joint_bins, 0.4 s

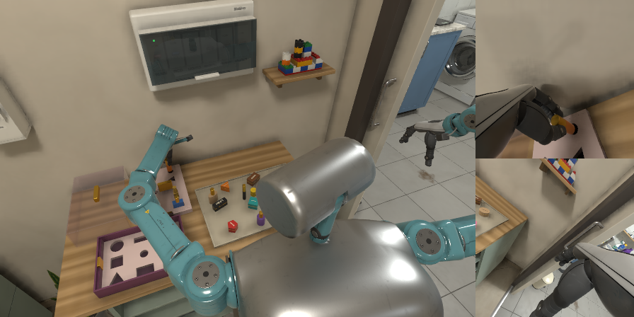R joints 133 96 -73 115 95 -98 20, 398 -463 256, 0 0 -100, 100 0 0, 96, tips 15 -12 123, 21 106 124, 4 106 125. L joints 105 37 -84 59 58 -71 54, 735 364 82, 0 0 -100, -88 -48 0, 13, tips 14 -31 124, 24 -59 126, 6 -59 126. Torso joints 176. Base. Camera -146 208 826, 74 -12 -66, -19 -98 -3

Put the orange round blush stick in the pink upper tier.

128 128 128 128 128 128 128 255 128 128 128 128 128 128 128 128 128 123 135 127 143 119 135 142 0 128 128 128 128 128 128 128 128 128 128 128 128 128
